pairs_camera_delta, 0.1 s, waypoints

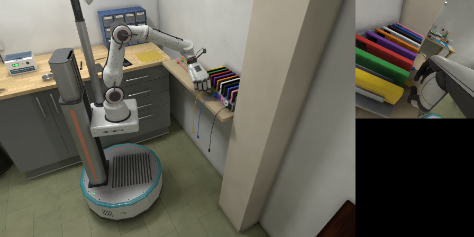R 175 -181 1529, 19 73 65, 40 55 -73, 9, tips 25 45 154, 25 88 157, 9 62 101, -14 58 90, -30 56 81. Base. Camera 1728, -1 -79 -61

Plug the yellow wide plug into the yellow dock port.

position x=-3 y=+2 z=+1 rotation rx=-0.1 ry=-0.2 rz=+0.2 thumb thumb_x=+0 thumb_y=+0 thumb_z=+0 index index_x=+0 index_y=+0 index_z=+0 middle middle_x=+0 middle_y=+0 middle_z=+3 ring ring_x=+0 ring_y=+0 ring_z=+2 little little_x=+0 little_y=+0 little_z=+3 | base forward=+0 left=+0 turn_left=+0.0
